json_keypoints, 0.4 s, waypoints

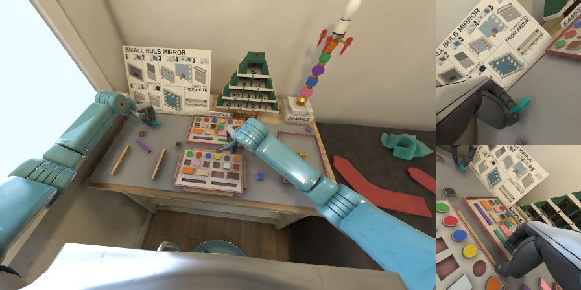R 516 -25 828, 2 1 -100, 98 21 2, 35, tips 15 21 125, 21 71 125, 4 72 125. L 639 353 815, 3 -1 -100, -100 9 -3, 10, tips 16 -31 124, 21 -56 126, 4 -55 126. Base. Head 4 54. Camera 150 5 1330, 59 4 -81, 7 -100 0
{"right": {"points": [513.3, -26.3, 947.9, 488.7, -30.6, 827.3, 542.8, -19.1, 828.5], "thumb": [15.4, 21.2, 124.8], "index": [20.8, 71.3, 125.3], "middle": [3.5, 71.7, 125.4]}, "left": {"points": [635.8, 353.6, 935.0, 624.1, 354.1, 814.7, 653.6, 351.3, 815.4], "thumb": [15.5, -30.9, 124.4], "index": [21.2, -55.7, 125.6], "middle": [4.0, -55.3, 125.6]}, "base": [0.0, 0.0, 0.000], "head": [0.071, 0.942]}

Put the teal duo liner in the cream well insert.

{"right": {"points": [562.2, -99.5, 938.6, 537.3, -95.6, 818.1, 591.9, -103.3, 819.2], "thumb": [15.6, 20.9, 124.8], "index": [20.7, 70.6, 125.2], "middle": [3.6, 70.8, 125.3]}, "left": {"points": [595.0, 298.2, 955.3, 585.5, 296.9, 835.3, 605.4, 295.3, 835.4], "thumb": [16.5, -45.9, 120.4], "index": [20.2, -48.4, 122.0], "middle": [3.9, -51.6, 123.2]}, "base": [-0.1, 0.0, 0.000], "head": [0.074, 0.941]}
